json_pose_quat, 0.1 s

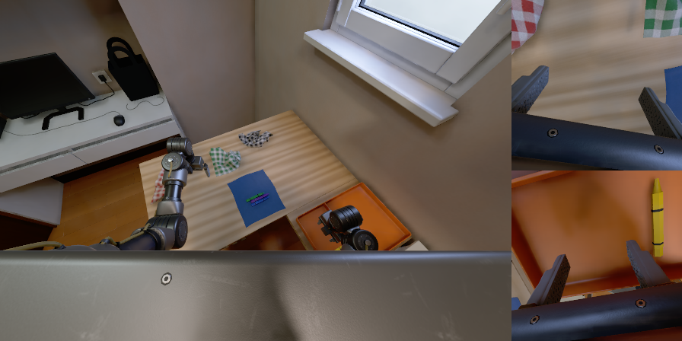R 287 -304 66, 3 -6 -100, -89 -46 0, 70. L 542 291 114, 0 0 -100, 0 -100 0, 110. Base. Head 0 58. Camera 119 0 829, 53 0 -85, 0 -100 0
{"right": {"position": [0.287, -0.304, 0.066], "rotation": [0.017, 0.854, -0.519, 0.030], "gripper": 0.070}, "left": {"position": [0.542, 0.291, 0.114], "rotation": [0.000, 1.000, 0.000, 0.000], "gripper": 0.110}, "base": [0.000, 0.000, 0.000], "head": [0.000, 1.014]}

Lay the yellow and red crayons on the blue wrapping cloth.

{"right": {"position": [0.252, -0.327, 0.061], "rotation": [0.024, 0.854, -0.519, 0.039], "gripper": 0.073}, "base": [0.000, 0.000, -0.001]}
